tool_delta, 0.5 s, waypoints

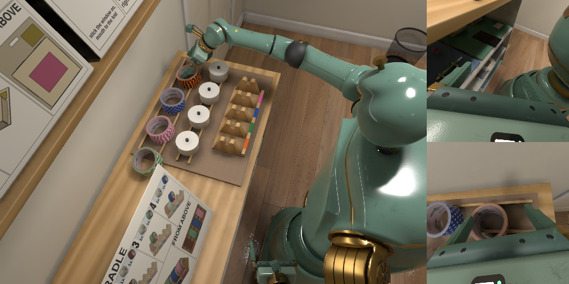R -116 885 893, -61 79 6, 15 4 99, 110. L 172 1027 206, -4 47 88, 100 4 2, 110. Camera 1823, -1 86 51, 100 1 0

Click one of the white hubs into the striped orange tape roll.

R481502515501499500500 L500500500
